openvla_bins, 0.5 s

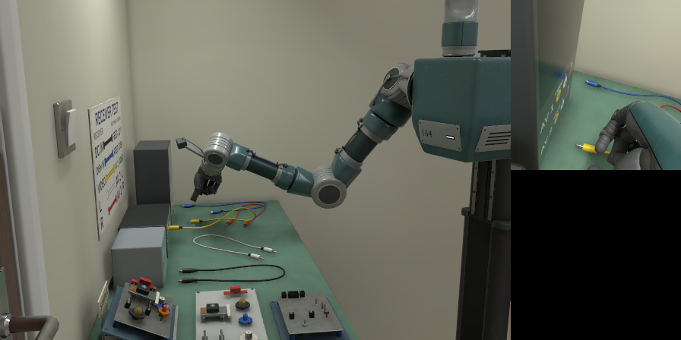R -183 90 1513, -38 90 23, 3 -23 97, 6, tips 18 32 106, 18 63 108, 7 43 74, -10 40 66, -22 39 60. Base. Camera 495, -1 -98 -21

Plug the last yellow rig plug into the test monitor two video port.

137 162 178 124 101 143 16 128 128 128 128 128 128 128 128 128 128 128 128 128 128 128 128 128 128
